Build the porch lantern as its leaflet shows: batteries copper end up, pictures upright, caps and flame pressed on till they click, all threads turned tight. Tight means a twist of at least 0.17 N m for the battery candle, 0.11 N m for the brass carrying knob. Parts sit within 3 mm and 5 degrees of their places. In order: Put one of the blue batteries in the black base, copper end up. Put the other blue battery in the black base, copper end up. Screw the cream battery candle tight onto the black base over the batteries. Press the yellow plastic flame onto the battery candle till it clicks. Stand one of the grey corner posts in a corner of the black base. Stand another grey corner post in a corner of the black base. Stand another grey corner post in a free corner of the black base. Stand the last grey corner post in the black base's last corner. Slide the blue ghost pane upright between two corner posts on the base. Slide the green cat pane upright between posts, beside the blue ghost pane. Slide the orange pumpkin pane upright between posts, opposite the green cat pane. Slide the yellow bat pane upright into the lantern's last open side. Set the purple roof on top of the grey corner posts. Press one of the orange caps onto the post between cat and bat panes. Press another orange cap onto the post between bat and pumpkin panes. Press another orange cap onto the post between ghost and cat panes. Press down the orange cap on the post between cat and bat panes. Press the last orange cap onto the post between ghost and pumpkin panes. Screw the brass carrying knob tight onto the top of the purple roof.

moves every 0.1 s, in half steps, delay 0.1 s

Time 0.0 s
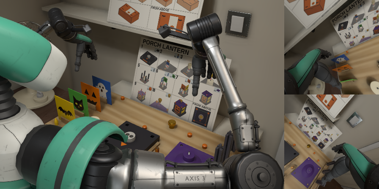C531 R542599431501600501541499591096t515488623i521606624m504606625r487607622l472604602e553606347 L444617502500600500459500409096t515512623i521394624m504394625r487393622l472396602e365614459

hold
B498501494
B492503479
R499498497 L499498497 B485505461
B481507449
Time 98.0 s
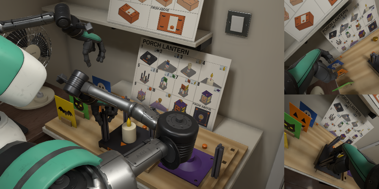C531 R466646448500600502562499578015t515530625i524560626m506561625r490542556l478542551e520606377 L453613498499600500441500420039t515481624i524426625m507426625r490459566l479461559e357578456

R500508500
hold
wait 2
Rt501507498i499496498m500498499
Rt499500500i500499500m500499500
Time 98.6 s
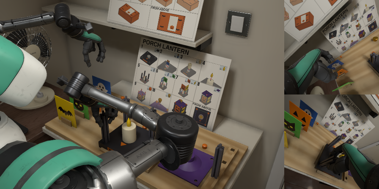C531 R466647448500600502562499578015t515530625i524560626m506561625r490542556l478542551e520607377 L453613498499600500441500420039t515481624i524426625m507426625r490459566l479461559e357578456

Rt500499500i500501500m500501500
Rt500499500i500502500m500502500
Rt500498500i500502500m500503500
R500494500t500497500i500503500m500503500
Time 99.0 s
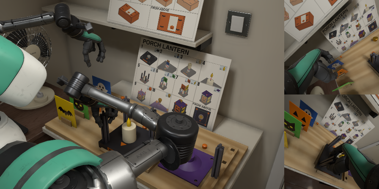C531 R466647448500600502562499578019t515528625i524562626m506563625r490542556l478542551e520607377 L453613498499600500441500420039t515481624i524426625m507426625r490459566l479461559e357578456

R500474500t500493500i500509500m500508500r500500503l501498503
R501448498t500491500i500512500m500510500r500499504l500499503
R499418497t500494500r500498507l501498506e499450504
R506404495l500499503e503432499
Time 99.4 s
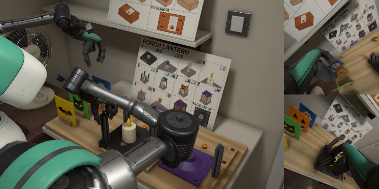C531 R467642448500600502563499578034t515522625i524570626m506571625r490542558l478541553e520604377 L453614498499600500441500420039t515481624i524426625m507426625r490459566l479461559e357578456

R536424484m500501500r500500504
R573460468r500500502l500500502
R595484459500498500500r500500502
R602498455i500499500r500500502
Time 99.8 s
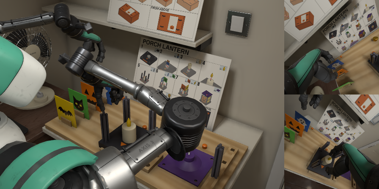C531 R474627445500600502562498578041t514519625i524575626m506575625r490541564l478540556e525595372 L452614498500600500441500420039t515481624i524426625m507426625r490459566l479461559e357578456

R605504453500498500500l501500501
R602504455l501500501
R602504455498498499500
R602502455l500499501
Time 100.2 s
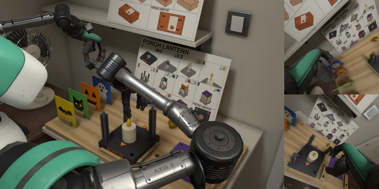C531 R493627436500600502561498579040t514519625i524574626m506575625r490541566l478540558e537597352 L453613497499600500441500420039t515481624i524426625m507426625r490459566l479461559e357578456

R602502455500498500500e520518404
R602504455e512520407
R602504455501498498500
R602504457
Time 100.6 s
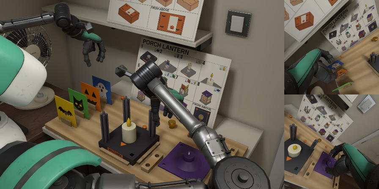C531 R518628426500600502560498580040t514519625i524574626m506575625r490541566l478539559e541600331 L453613498499600500441500420039t515481624i524426625m507426625r490459566l479461559e357578456

R602502457
R602502455500498500500
R602504455
R599504458
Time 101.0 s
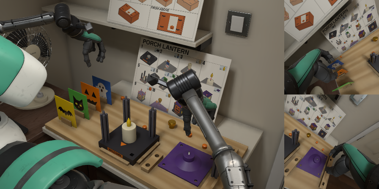C531 R537628418501600502559498581040t514519625i524574626m506575625r490541566l478539559e541601314 L453613498499600500441500420039t515481624i524426625m507426625r490459566l479461559e357578456

R575514467
R546522479
R520516490
hold
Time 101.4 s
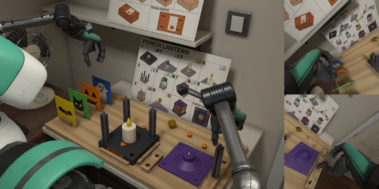C531 R556631409501600502558498581040t514519625i524574626m506575625r490541566l478539559e539601305 L453613497499600500441500420039t515481624i524426625m507426625r490459566l479461559e357578456

R500500500
hold
R500502500t501505500i500495500m500497500
R500516500500498500500t501507500i500493500m500495500
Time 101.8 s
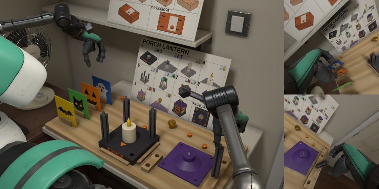C531 R556632409501600502559498581040t514519625i524574626m506575625r490541566l478539559e539601305 L453613498499600500441500420039t515481624i524426625m507426625r490459566l479461559e357578456

R500536500t500507499i500493499m500495500
R500554500t500506499i500493499m500495500
R500566500t500505500i500494500m500495500
R500560500m500495500
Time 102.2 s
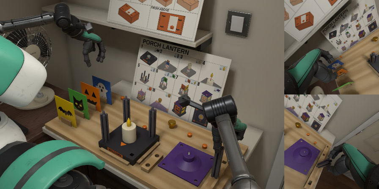C531 R557639409501600502558498582026t515527624i524566625m506569625r490541566l478539559e539602304 L453613498499600500441500420039t515481624i524426625m507426625r490459566l479461559e357578456

R498546499t500504500i500495500m500495500
R498526499t500505500i500499500m500495500
Rt500500499m500495500
Rt500502499i500497499m500499499
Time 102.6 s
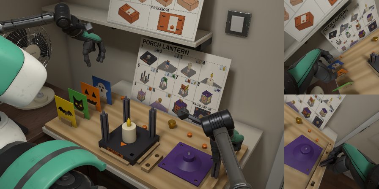C531 R557649409501600502558498582017t515530625i524562626m506563626r490541566l478539559e538604303 L453613498499600500441500420039t515481624i524426625m507426625r490459566l479461559e357578456

Rt500506498i499495498m500498498r500500499
Rt501512497i499494498m500497498r500500497l501501498
R500496500t501514496i499494498m500495498l501501497
R500476500r500500497
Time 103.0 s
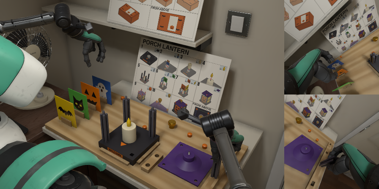C531 R557649409501600502558498582016t515531624i524561625m507562625r490541564l479539558e538604303 L453613498499600500441500420039t515481624i524426625m507426625r490459566l479461559e357578456

R494458500t501512497i499493498r500500497l501500498
R463458511l501500498
R430470524r500500497l500500498e507492523
R409482530
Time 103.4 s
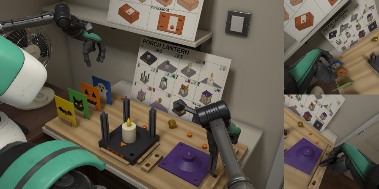C531 R551642411501600502558498582016t515531624i524561625m507562625r490540561l479540555e539603304 L453613497499600500441500420039t515481624i524426625m507426625r490459566l479461559e357578456

R402490532t502512497r500501497l500500498
R397494533
R399494533r500501497l500501498
R399494533500500500500
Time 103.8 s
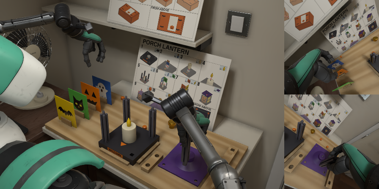C531 R531640417501600502558498581015t515531624i524561625m507562625r490541558l479540553e541604313 L453614498499600500441500419039t515481624i524426625m507426625r490459566l479461559e357578456

R398496531
R398496531r500501499l500501499
R399494533e494498591
R399494533
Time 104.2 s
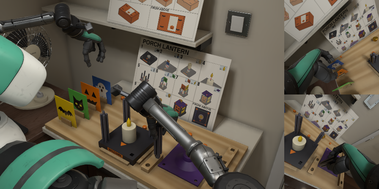C531 R509639424501600502558497581015t515531624i524561625m507562625r490542556l478541551e541606329 L453613498499600500441500420039t515481624i524426625m507426625r490459566l479461559e357578456

R404496531
R428508521
R456518513
R480516504
